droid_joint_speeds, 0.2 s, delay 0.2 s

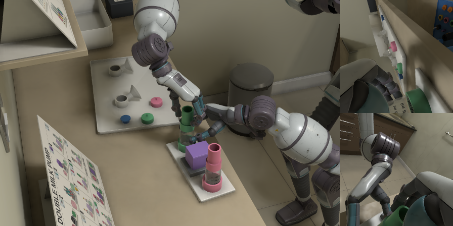R joints 126 35 -107 89 136 -64 -73, 697 -29 150, -3 2 -100, -41 91 3, 44, tips 21 25 153, 34 90 154, 9 90 154. L joints 39 17 -27 124 31 -51 -81, 688 -28 74, 92 -8 -37, 8 100 -1, 41, tips 22 -26 153, 34 -88 155, 9 -88 154. Torso joints 438. Base. Camera 1371 1058 1213, -38 -67 -64, -87 50 -1

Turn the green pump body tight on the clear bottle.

[-0.02, -0.45, 0.01, -0.43, -0.16, -1.10, -1.41, 0.63, 0.000, 0.000, 0.000, 0.000, 0.000, 0.000, 0.000, 0.000, 0.000, 0.02, 0.00, 0.00, 0.01, 0.00, -0.02, 0.01, 0.78, 0.000, 0.000, 0.000, 0.000, 0.000, 0.000, 0.000, 0.000, 0.000, -0.007, 0.000, 0.000, 0.00]
